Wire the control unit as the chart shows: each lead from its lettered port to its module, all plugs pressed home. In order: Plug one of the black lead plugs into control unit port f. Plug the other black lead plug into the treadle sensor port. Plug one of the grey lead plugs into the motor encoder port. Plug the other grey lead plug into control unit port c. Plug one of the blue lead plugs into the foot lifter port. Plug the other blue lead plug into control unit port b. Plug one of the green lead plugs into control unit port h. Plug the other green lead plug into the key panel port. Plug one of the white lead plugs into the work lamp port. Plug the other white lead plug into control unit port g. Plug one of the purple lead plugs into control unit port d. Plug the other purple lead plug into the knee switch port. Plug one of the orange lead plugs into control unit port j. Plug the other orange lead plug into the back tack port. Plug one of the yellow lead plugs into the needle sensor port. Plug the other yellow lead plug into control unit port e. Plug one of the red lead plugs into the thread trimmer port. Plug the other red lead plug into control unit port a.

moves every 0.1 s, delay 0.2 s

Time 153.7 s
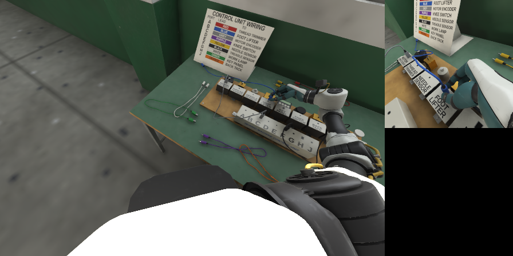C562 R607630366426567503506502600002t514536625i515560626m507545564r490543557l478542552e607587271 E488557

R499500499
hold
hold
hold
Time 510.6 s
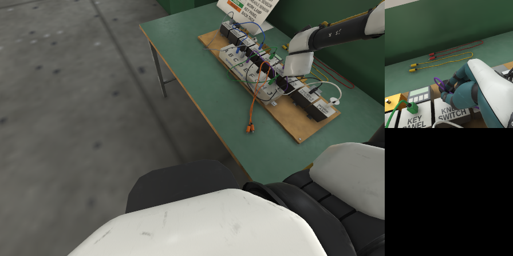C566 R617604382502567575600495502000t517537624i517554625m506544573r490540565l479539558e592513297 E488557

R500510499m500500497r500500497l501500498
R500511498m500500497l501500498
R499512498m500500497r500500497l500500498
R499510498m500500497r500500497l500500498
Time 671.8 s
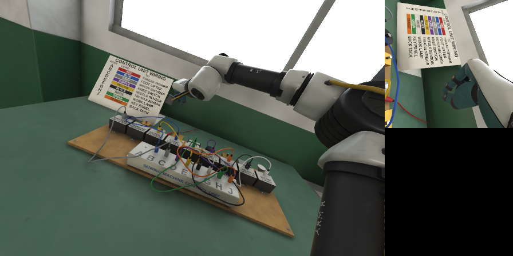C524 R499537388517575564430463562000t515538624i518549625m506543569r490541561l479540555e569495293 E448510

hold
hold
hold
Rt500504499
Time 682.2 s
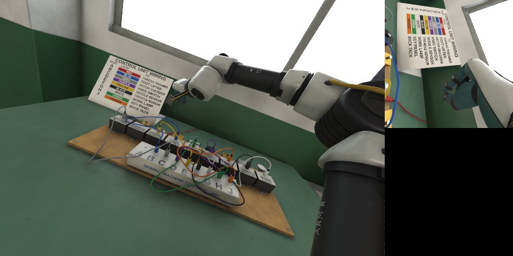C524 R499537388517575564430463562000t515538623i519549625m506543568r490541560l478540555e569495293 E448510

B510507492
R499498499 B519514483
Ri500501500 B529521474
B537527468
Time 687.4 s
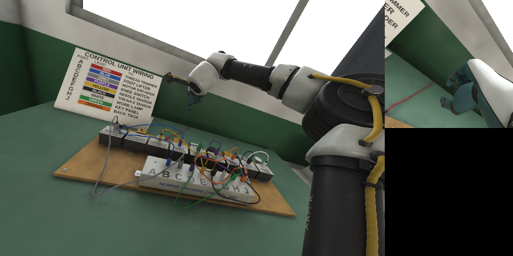C524 R512541393512592537502463593012t515528624i515567626m506543574r490540566l478539559e563495296 E448510

R508500500498517511500
R508500500499517511500
R507500499499517510500
R507500499499517510500
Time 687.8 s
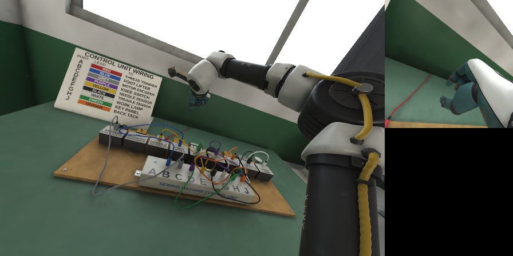C524 R515542393505595532530468590012t515528624i515567626m506543574r490540566l478539559e560495297 E448510

R507501498499517510500
R507501498500517511500
R506500498500517511500
R505500498500517510500
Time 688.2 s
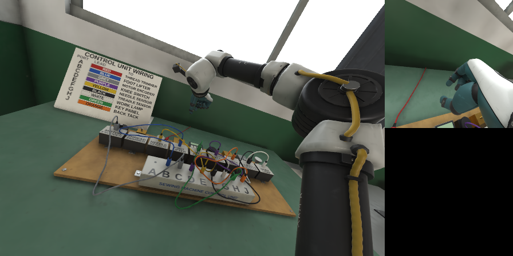C524 R517543393499595531555475580012t515528624i515567626m506543574r490540566l478539559e558495298 E448510

R505501497500518510500
R505501497501518510500
R504501496501518510500
R503501496501517510500
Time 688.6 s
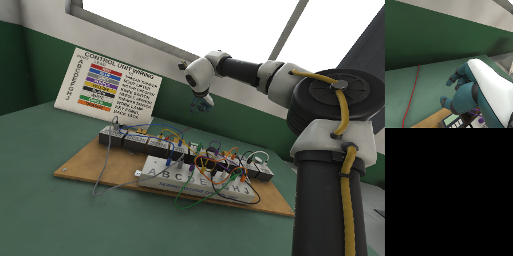C524 R519544393492594532576484564012t515528624i515567626m506543574r490540566l478539559e556496299 E448510

R503501495500517510500
R503502496500517509500
R502502495501518509500
R501502495501518509500
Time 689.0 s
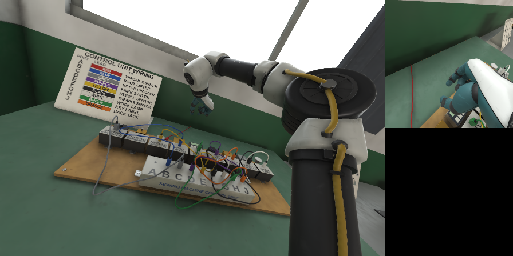C524 R520545392487592536590496543012t515528624i515567626m506543574r490540566l478539559e553497301 E448510

R500502494501517510500
R500503494500517510500
R499503494500518510500
R499503494500518509500
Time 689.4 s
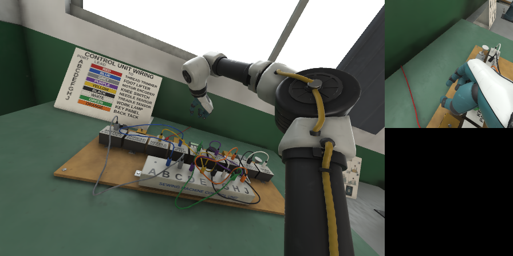C524 R520547390485590541598508520012t515528624i515567626m506543574r490540566l478539559e551498302 E448510

R498503493500518509500t500501500
R497503493500518509500
R496504493500518509500
R496504493500518509500
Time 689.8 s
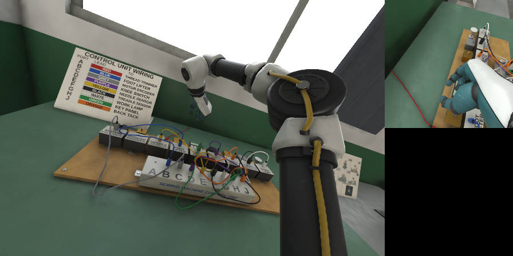C524 R519549388484588545597522491012t515529624i515567626m506543574r490540566l478539559e548499304 E448510

R496504493500518509500
R495504493500518509500
R494504493500518509500
R494503493500517509500
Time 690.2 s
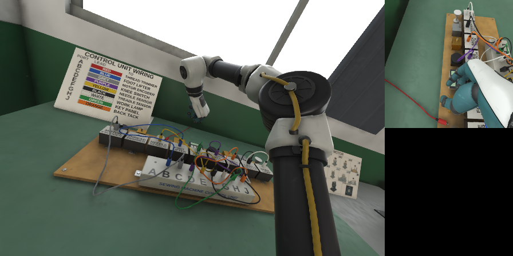C524 R518551387485586549590532470011t515529624i515567626m506543574r490540566l478539559e546501305 E448510

R496501495500511506500
hold
hold
hold
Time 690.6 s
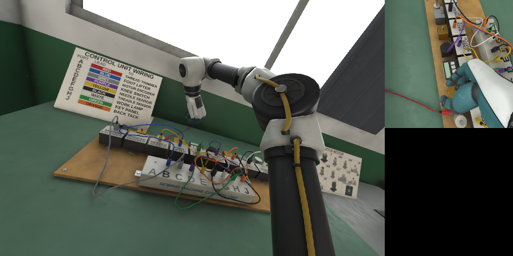C524 R516552385487584552579541454011t515529624i515567626m506543574r490540566l478539559e545502306 E448510

hold
hold
R501499500
hold
R501499500
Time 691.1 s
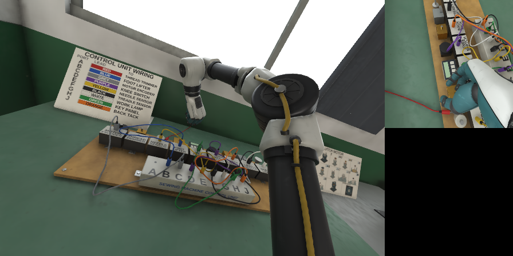C524 R516553385487585552579541454011t515529624i515567626m506543574r490540566l478539559e545502307 E448510

hold
hold
R500499498500501501500
R498500496499507503500
R495502494499514506500
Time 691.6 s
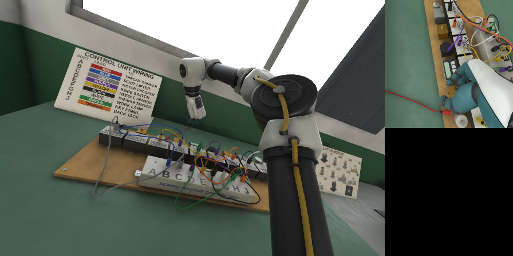C524 R516553386487585552579541454011t515529624i515567626m506543574r490540566l478539559e545502307 E448510

R492503493499518508500
R492503493499519508500
R492503493499519508500
R492503494498518508500
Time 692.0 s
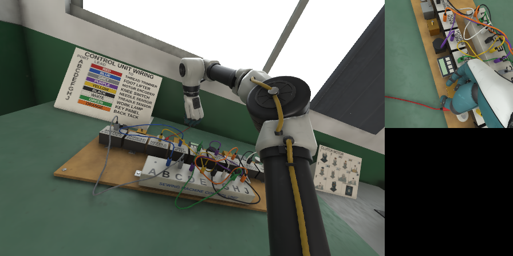C524 R514554384489584553565546440011t515529624i515567626m506543574r490540566l478539559e543504308 E448510

R492503494498518509500
R492503495498518508500
R492502495498519508500
R492502495498519507500
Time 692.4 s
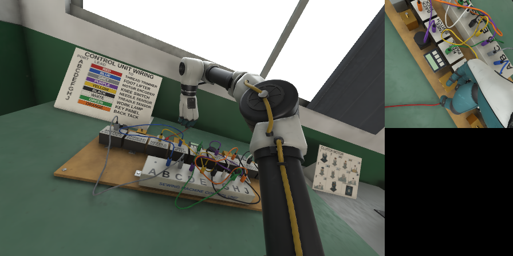C524 R511556382494585553542550424011t515529624i515567626m506543574r490540566l478539559e542506310 E448510

R492502495498519507500
R492502496498518507500
R492501497497518507500
R493501497497519507500
